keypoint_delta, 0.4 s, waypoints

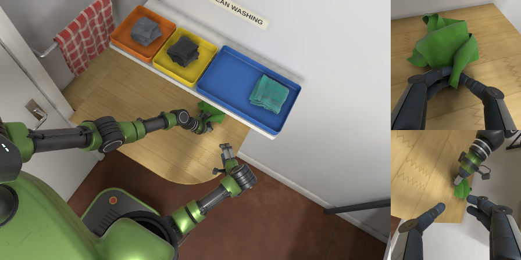R 256 1150 351, -17 53 83, -11 -85 52, 40, tips 0 -29 146, 12 28 147, -12 28 147. L 204 1263 542, 47 72 50, 67 8 -74, 7, tips 0 11 142, 12 -13 144, -12 -14 144. Base. Camera 1284, 11 93 36, 99 -11 0

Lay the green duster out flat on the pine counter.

R500500500499496502500504498t500500500i500500500m500500500 L500500500496499505505500495t500492498i500507499m500506499 B500500500
